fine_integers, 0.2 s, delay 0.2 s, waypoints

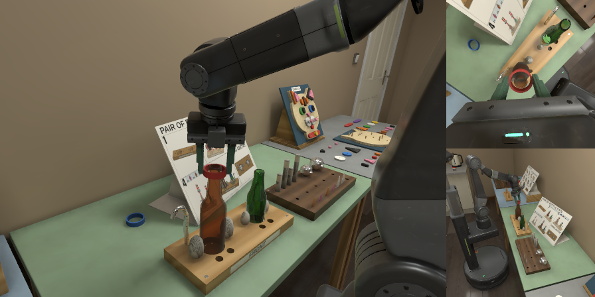R 417 -65 236, 11 -18 -98, -83 -56 1, 49. Base. Camera 124 390 483, 48 -80 -35, -85 -53 5
41689,-6470,23641,26702,-14223,2784,4909,0,0,0

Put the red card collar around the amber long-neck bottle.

41648,-6443,19117,26714,-14238,2804,4524,11,-19,0
